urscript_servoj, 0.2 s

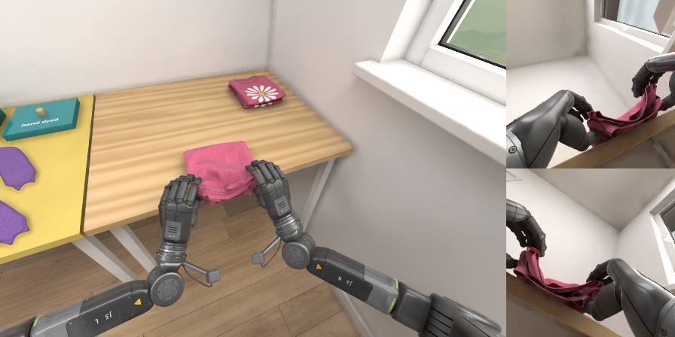R joints 26 35 -52 101 -112 -45 140, 544 -94 38, 93 36 -11, 11 4 99, 29, tips 16 27 123, 21 70 124, 4 71 125, -12 69 122, -28 72 109. L joints 45 35 -81 102 -93 -65 125, 522 46 38, 94 -33 -10, -10 4 -99, 25, tips 16 -29 123, 21 -69 125, 4 -70 124, -12 -68 122, -28 -71 109. Torso joints 178. Base. Camera 163 -16 479, 67 -14 -73, -18 -98 3
servoj([0.4590, 0.6075, -0.9079, 1.7586, -1.9488, -0.7825, 2.4378]) # right
rq_move(179) # right
set_thumb([0.016, 0.027, 0.123]) # right
set_index([0.021, 0.070, 0.124]) # right
set_middle([0.004, 0.071, 0.125]) # right
set_ring([-0.012, 0.069, 0.122]) # right
set_little([-0.028, 0.072, 0.109]) # right
servoj([0.7776, 0.6179, -1.4204, 1.7836, -1.6279, -1.1386, 2.1836]) # left
rq_move(188) # left
set_thumb([0.016, -0.029, 0.123]) # left
set_index([0.021, -0.069, 0.125]) # left
set_middle([0.004, -0.070, 0.124]) # left
set_ring([-0.012, -0.068, 0.122]) # left
set_little([-0.028, -0.071, 0.109]) # left
set_torso([0.178])
set_base([0.000, 0.000, 0.0000])

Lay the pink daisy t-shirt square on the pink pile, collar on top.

servoj([0.4591, 0.6061, -0.9115, 1.7520, -1.9533, -0.7876, 2.4429]) # right
rq_move(184) # right
set_thumb([0.015, 0.027, 0.124]) # right
set_index([0.021, 0.068, 0.125]) # right
set_middle([0.004, 0.067, 0.126]) # right
set_ring([-0.012, 0.066, 0.122]) # right
set_little([-0.028, 0.068, 0.109]) # right
servoj([0.7751, 0.6185, -1.4202, 1.7844, -1.6211, -1.1350, 2.1815]) # left
rq_move(190) # left
set_thumb([0.015, -0.028, 0.125]) # left
set_index([0.021, -0.067, 0.126]) # left
set_middle([0.004, -0.067, 0.125]) # left
set_ring([-0.012, -0.065, 0.122]) # left
set_little([-0.028, -0.068, 0.109]) # left
